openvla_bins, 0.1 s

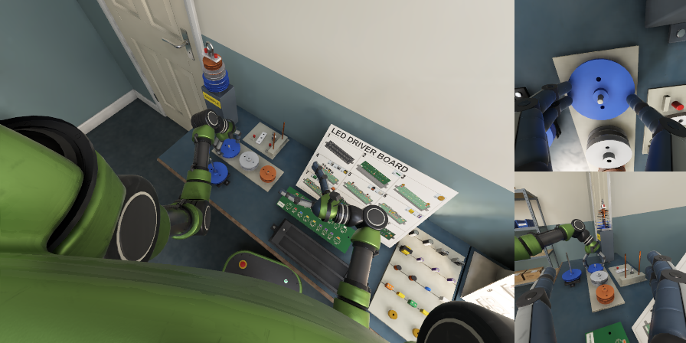R 140 26 693, -62 -69 36, 78 -55 29, 126, tips 0 -75 146, 12 74 147, -12 74 147. L -130 -116 978, 0 46 89, 78 -56 29, 78, tips 0 47 145, 12 -48 146, -12 -48 146. Camera 848, 0 -46 -89

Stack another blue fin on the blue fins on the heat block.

128 128 128 128 128 128 255 128 128 128 128 128 128 128 128 128 128 126 122 128 128 128 127 128 128 128 128 128 128 128 128 128
